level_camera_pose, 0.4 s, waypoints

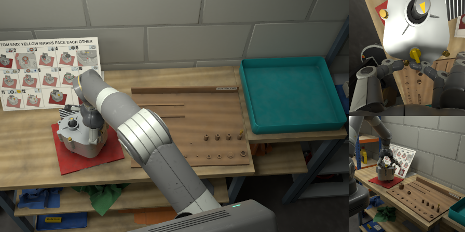R -218 1275 752, 0 100 1, 14 -1 99, 12, tips 0 -19 157, 30 122 159, 0 16 160, -30 121 160. Base. Camera 1441, 4 84 54, 100 -4 0
R445819438500600501514499599012t500500500i500500500m500500500r500500500 B500500500

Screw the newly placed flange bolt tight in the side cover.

R446819438500600501517499598000t500505501i500502497m500493499r500504497
